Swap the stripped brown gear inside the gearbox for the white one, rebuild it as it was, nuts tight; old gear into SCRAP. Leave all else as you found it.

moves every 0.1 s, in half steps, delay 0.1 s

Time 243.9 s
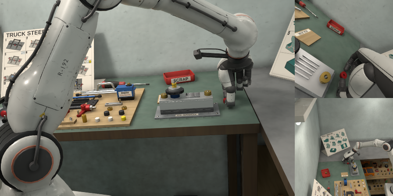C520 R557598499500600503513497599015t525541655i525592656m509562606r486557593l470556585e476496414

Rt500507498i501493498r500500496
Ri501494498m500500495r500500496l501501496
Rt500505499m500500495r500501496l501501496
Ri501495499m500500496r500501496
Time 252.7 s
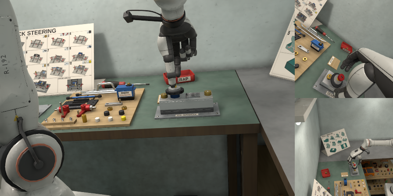C520 R513567489500600503512497599067t521516677i534604678m509606678r486557594l470555584e435481390

Rt500511500
Rt500500499i500498500m500498500
Rt500503499i500497499m500497499r500500498l500501499
R499498502t500503500i500501500m500499500r500499500l500501500
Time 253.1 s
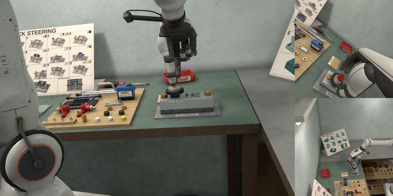C520 R513567488500600503512497599051t522528677i534600678m509601678r486557594l470555584e435481390

R501500516i500501500
R501500530t500504500m500501500r500500501
R487500529t500503500i500498500m500498500r500501499
R477498522t500501500i500499500m500499500r500501500
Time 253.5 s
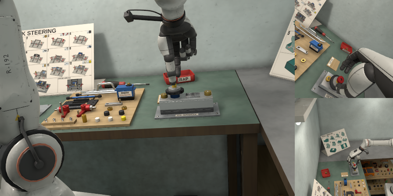C520 R513567491500600502512498599048t522530676i534600678m509600678r486557594l470556584e437481392

R482498527t501509499i500498499m500497499r500500499l500500499
R493500532t501507500i500502500m500502500r500500501l500499500
R509500531t499509499
R526500524t497508499
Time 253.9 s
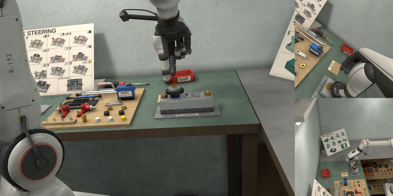C520 R509567497500600502513498599049t524528677i534598677m509598677r486557593l469556584e438481393

R535500511t495506499
R539500495t491504499
R532498481t490499500
R520500470t493495501
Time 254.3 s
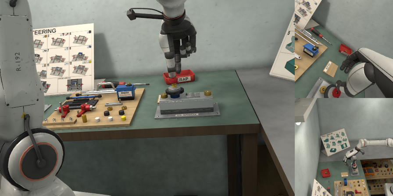C520 R515567501500600502513498599039t524540675i534600678m509600678r486557594l469555584e442481397

R507500463t495492501
R490500466t499492501
R477500475t502492501
R466498487t505494501
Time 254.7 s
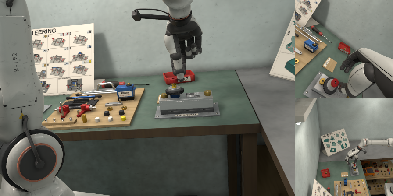C520 R517567495500600503512497599043t515536676i534600678m509600678r486557594l469555584e440481395

R463500502t507496501
R468500515t508500501
R479500528t507504500
R493498535t505507500
